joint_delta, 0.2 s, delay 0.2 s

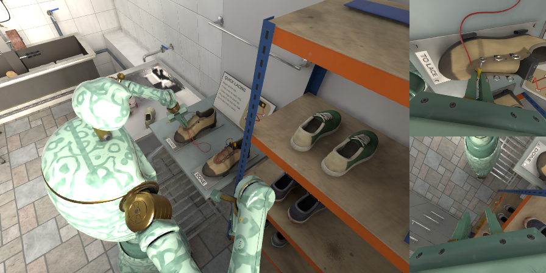R joints 124 96 -91 132 -126 151 -154, 236 -422 288, -12 12 -99, 71 71 0, 34. L joints 65 61 -74 115 89 -73 -38, 454 208 95, 29 -25 -92, 88 -32 36, 7. Torso joints 337. Base. Camera 29 -574 974, 39 54 -74, 80 -60 -2

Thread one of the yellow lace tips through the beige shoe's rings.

R501500498499506496503500 L497495498501478499531493 B500500500
